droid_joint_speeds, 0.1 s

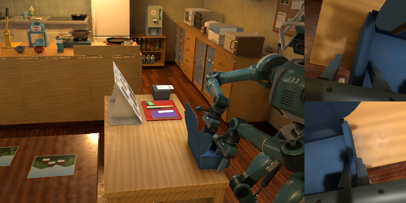R joints 65 38 -85 118 -133 86 80, 427 -110 116, 35 0 -94, 0 -100 0, 9. L joints 70 36 -94 116 -132 81 86, 426 101 99, 34 0 -94, 1 -100 1, 56. Torso joints 354. Base. Camera 882 1077 847, -14 -91 -40, -99 15 3

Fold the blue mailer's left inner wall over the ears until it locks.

[0.00, 0.00, 0.00, 0.00, 0.00, 0.00, 0.00, 0.94, -0.02, -0.02, 0.02, -0.01, 0.00, 0.02, 0.08, 0.85, 0.000, 0.000, 0.000, 0.00]
